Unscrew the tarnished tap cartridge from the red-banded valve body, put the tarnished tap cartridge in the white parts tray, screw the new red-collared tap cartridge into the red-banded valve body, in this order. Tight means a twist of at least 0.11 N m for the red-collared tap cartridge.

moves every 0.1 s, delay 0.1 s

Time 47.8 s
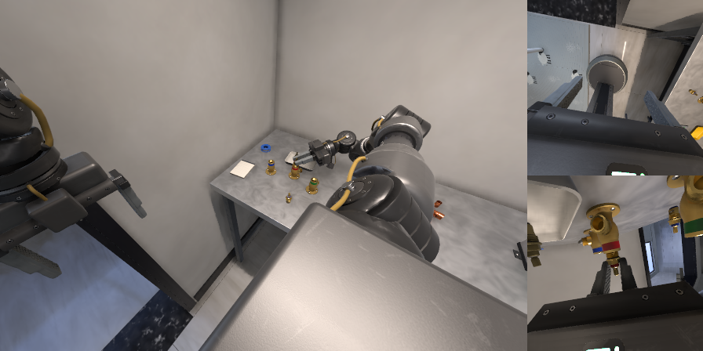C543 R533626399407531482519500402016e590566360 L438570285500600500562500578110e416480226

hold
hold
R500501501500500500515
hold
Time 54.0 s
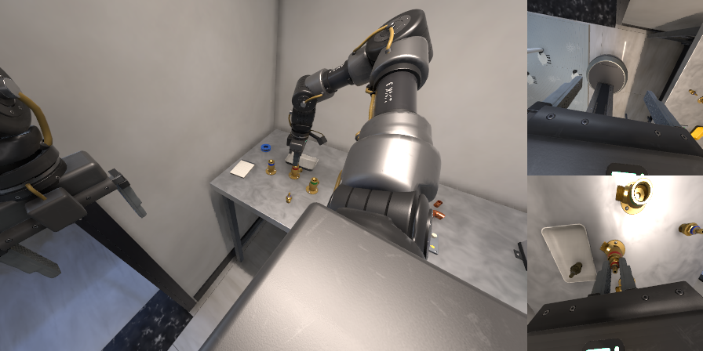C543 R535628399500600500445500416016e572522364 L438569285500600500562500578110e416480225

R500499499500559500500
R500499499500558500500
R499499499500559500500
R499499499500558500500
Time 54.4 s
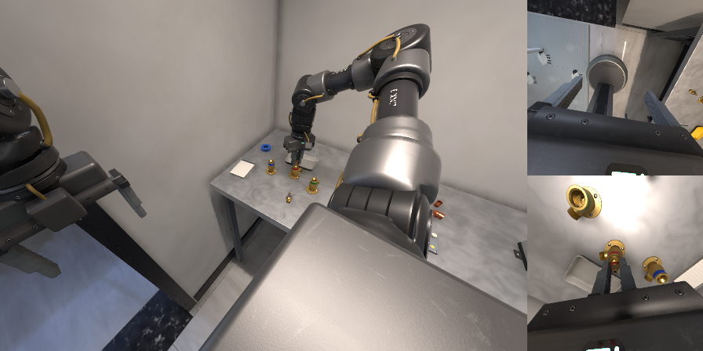C543 R535628400500600500401500484016e576527364 L438569285500600500562500578110e416480225

R499499499500558500500
R499499499500558500500
R499499499500559500500
R499499499500559500500
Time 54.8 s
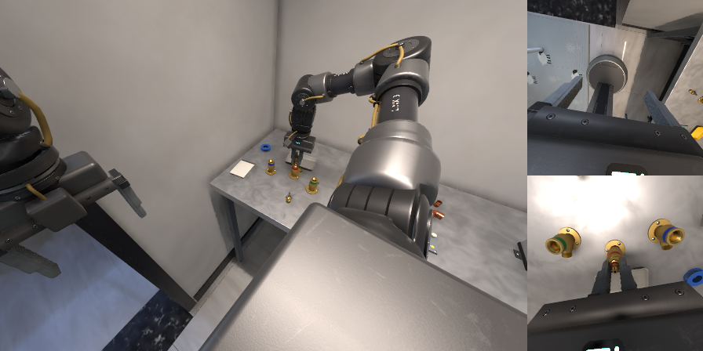C543 R535628400500600500421500561016e578532365 L438569285500600500562500578110e416480225

R499499499500559500500
R499499499500559500500
R499499499500559500500
R499499499500558501500
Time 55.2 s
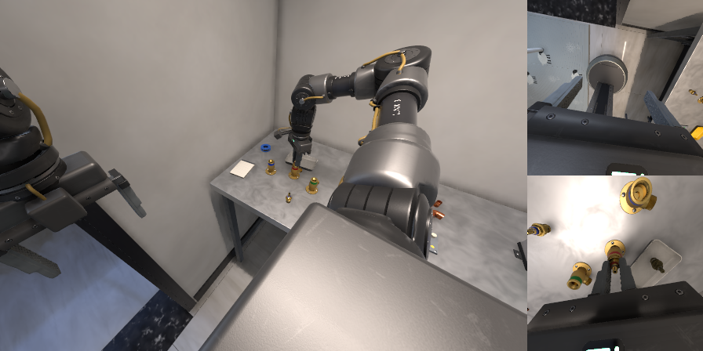C543 R535628399500600500492500600016e579535365 L438569285500600500562500578110e416480225

R498499499500558501500e500500500
R498499499500559500500
R498499500500559500500
R499499500500559500500e500500500
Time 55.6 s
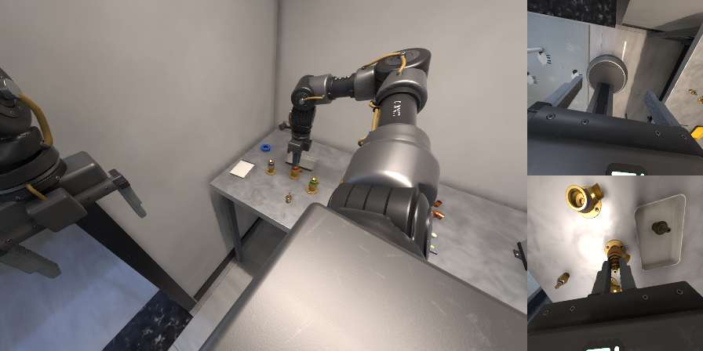C543 R535628399500600500568500574016e579536365 L438570285500600500562500578110e416480225

R499499500500559501500
R499499500500558500500
R499499500500558500500
R499499500501548500500
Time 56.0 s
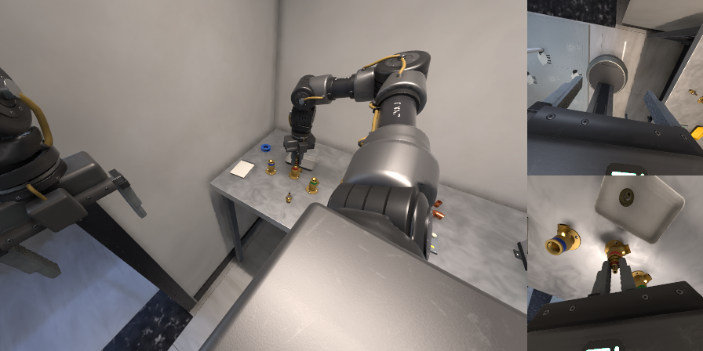C543 R535628399500600500600500500016e580537365 L438570285500600500562500578110e416480225

R499499500501527500500
hold
hold
hold
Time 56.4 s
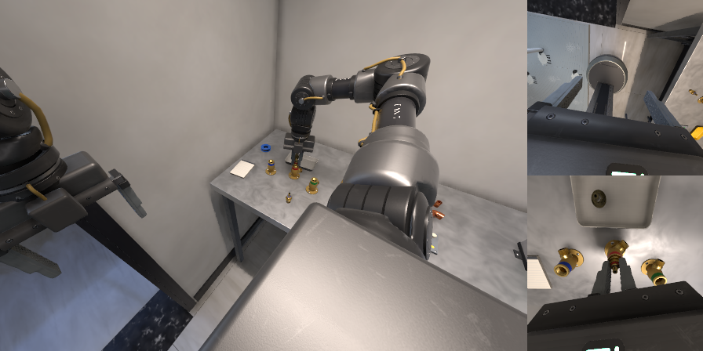C543 R535628399500600500597500476016e580538365 L438570285500600500562500578110e416480225

R499499500500500500513
hold
hold
hold
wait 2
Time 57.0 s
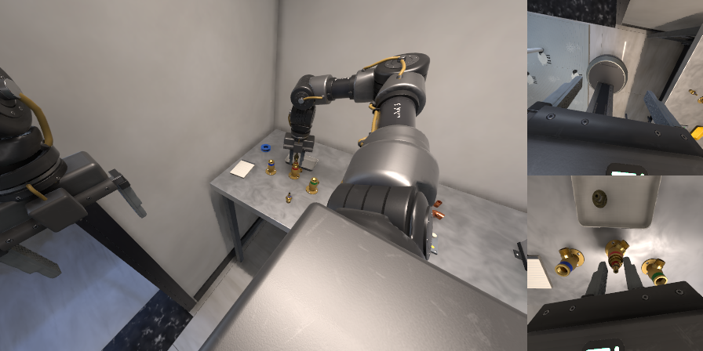C543 R535628400500600500597500476029e580537365 L438570285500600500562500578110e416480225

R501500500500489500500
R500500500500467500500
R500500500500449500500
R500500499500442500500
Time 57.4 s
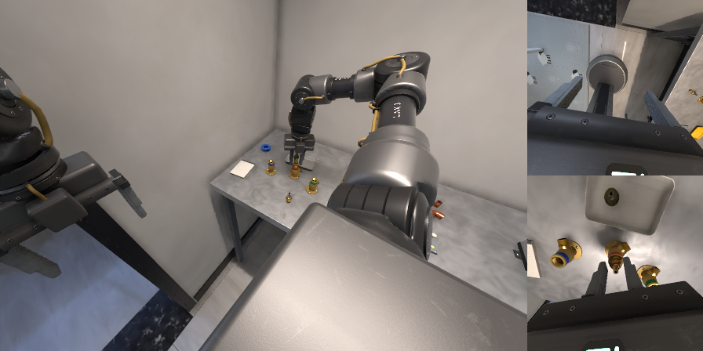C543 R535628400500600500599500516029e579536365 L438570285500600500562500578110e416480225

R500499499500441500500
R500499500500440500500
R500500500500440500500
R500500500500441500500
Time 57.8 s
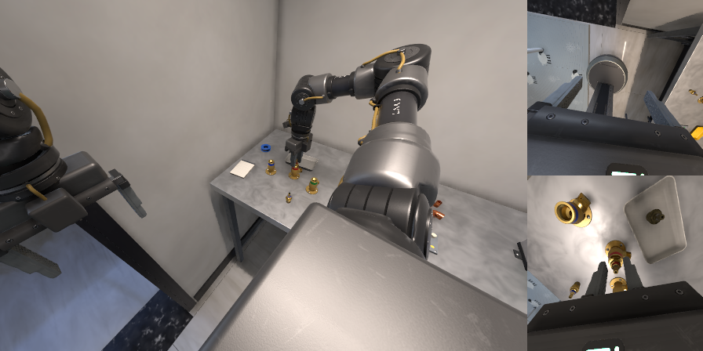C543 R535628400500600500554500584029e578533365 L438570285500600500562500578110e416480225

R500500500500441500500
R500499500500441500500
R500499499500440500500
R500499499500440500500
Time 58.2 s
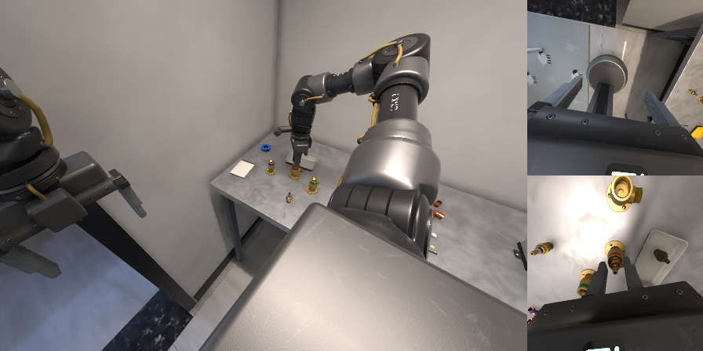C543 R535628399500600500475500597029e576528365 L438570285500600500562500578110e416480225

R500500500500440500500
R500500500500441500500
R500500500500441500500
R500499500500441500500
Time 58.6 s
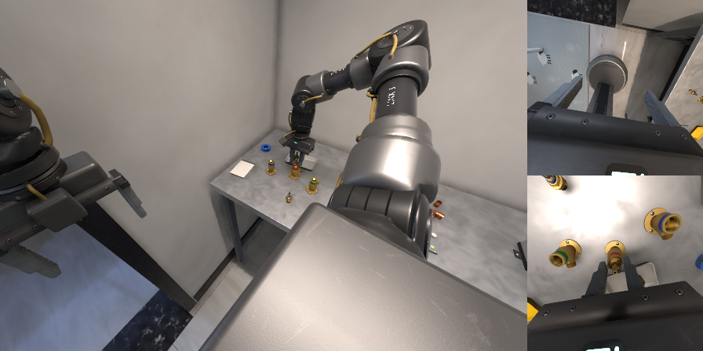C543 R535628400500600500411500546029e573523365 L438570285500600500562500578110e416480225

R500499500500441500500
R499500499500441501500
R500500499500440501500
R500500500500440500500
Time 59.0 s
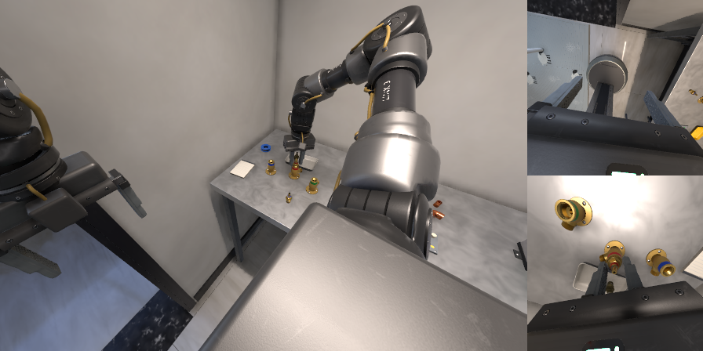C543 R535628399500600499407500464029e569519364 L438570285500600500562500578110e416480225

R500499500500441500500
R500499500500441500500
R500499500500441500500
R500500500500441500500
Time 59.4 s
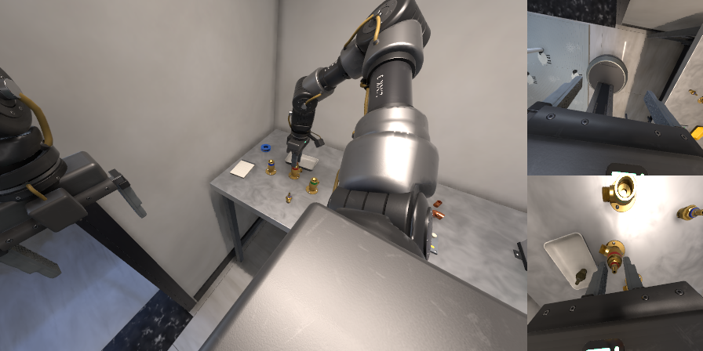C543 R535628400501600500464500407029e563514364 L438570285500600500562500578110e416480225

R500500499500441500500
R500500499500441501500
R500499500500441501500e482489498
R500500500500440500500
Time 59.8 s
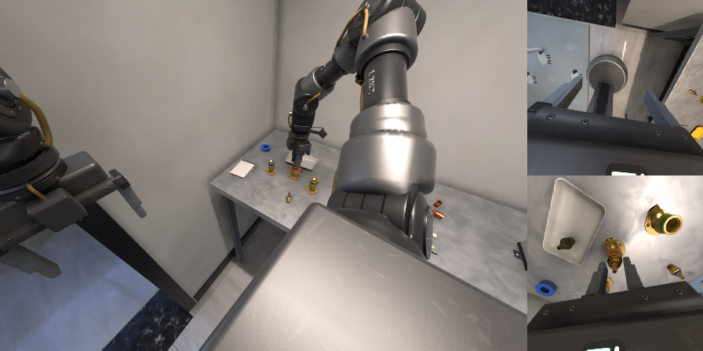C543 R535628399500600500545500411029e557510364 L438570285500600500562500578110e416480225

R500499500500441500500
R499499500500441500500
R500500500500451500500
R500500500500472500500
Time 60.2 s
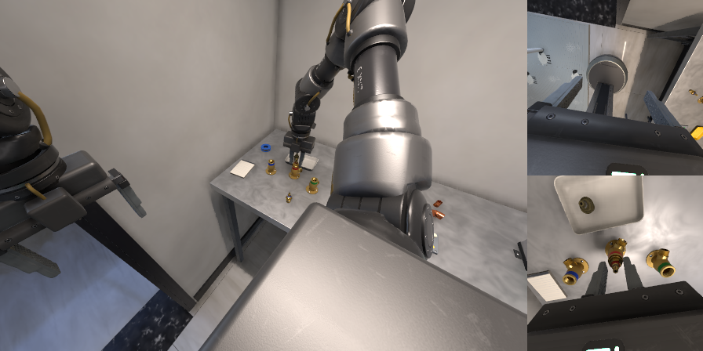C543 R535628400500600500595500469029e549506363 L438569285500600500562500578110e416480225

hold
hold
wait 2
R500500500500500500471
hold
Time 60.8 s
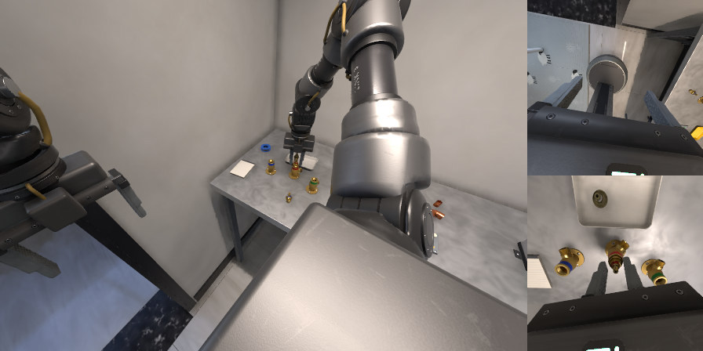C543 R535628400500600500597500477029e549506363 L438569285500600500562500578110e416480225

hold
hold
R499499499500503500500
R499500499500521500500
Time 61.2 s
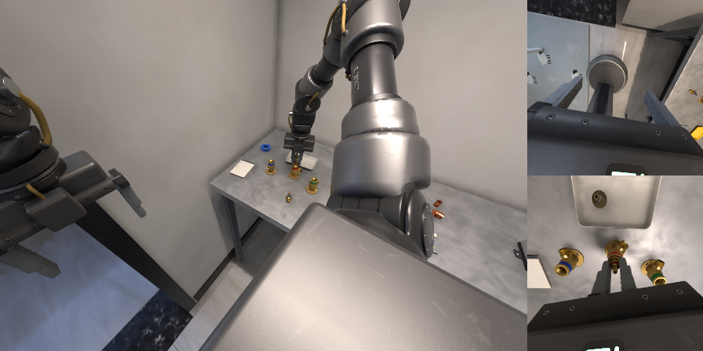C543 R535628400500600500597500477016e549506363 L438569285500600500562500578110e416480225

R499500499500543500500
R499500499500557500500
R499500499500560500500
R499500499500560501500
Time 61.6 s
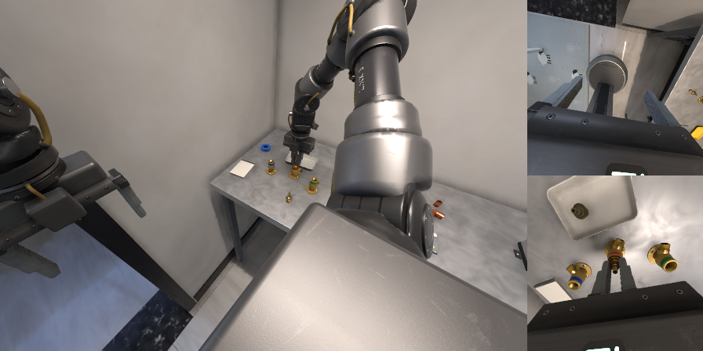C543 R535628399501600500568499426016e554509364 L438569285500600500562500578110e416480225

R499500499500560501500
R499500499500561500500
R499500499500561500500
R499500499500560500500
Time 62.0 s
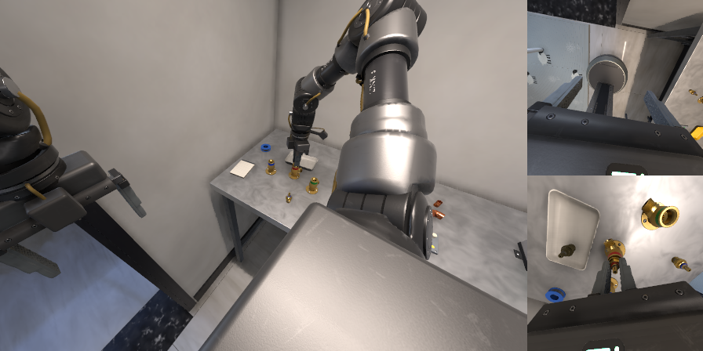C543 R535628399501600500490500400016e561513364 L438569285500600500562500578110e416480225

R499499499500560500500
R499499499500560500500
R499499499501560500500
R499499499501560500500
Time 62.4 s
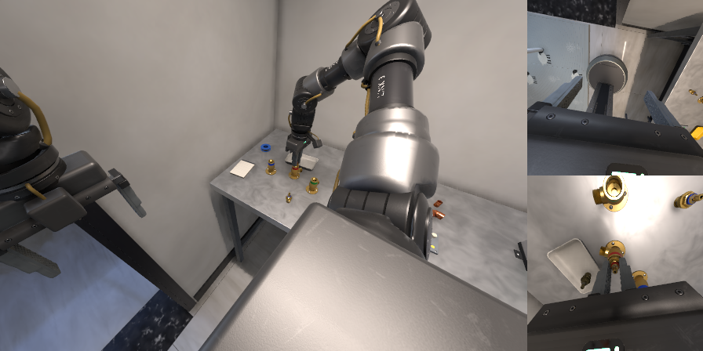C543 R535628399500600499420500441016e567518364 L438569285500600500562500578110e416480225

R499499499500560500500
R499499499500560500500
R499499499500560500500
R499499499500560501500
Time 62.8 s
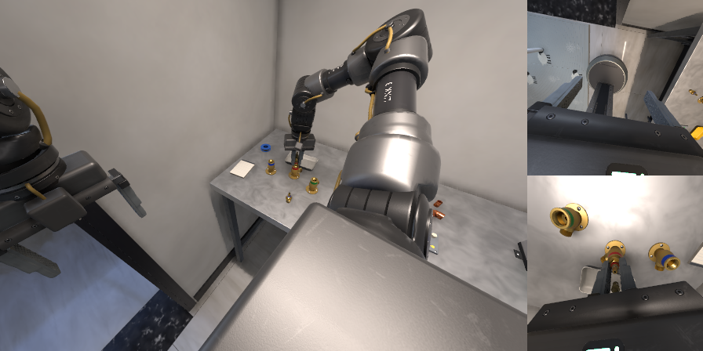C543 R535628399500600500402500520016e572523364 L438569285500600500562500578110e416480225

R499499499500560501500
R499499499500560500500
R499499499500559500500
R499499499500559500500
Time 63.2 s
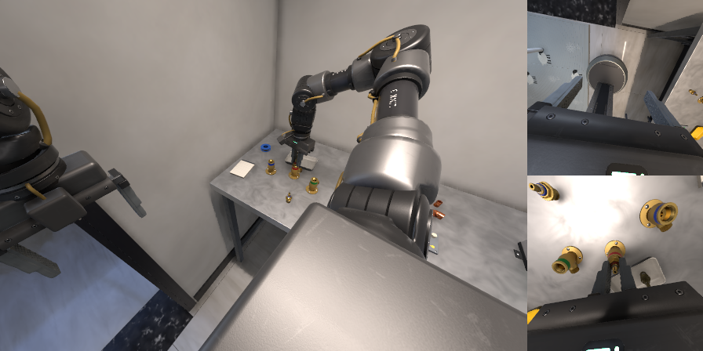C543 R535628399500600500450500587016e576528365 L438569285500600500562500578110e416480225

R499499499500559500500
R499499499500559500500
R499499499500559500500
R499499499500560500500
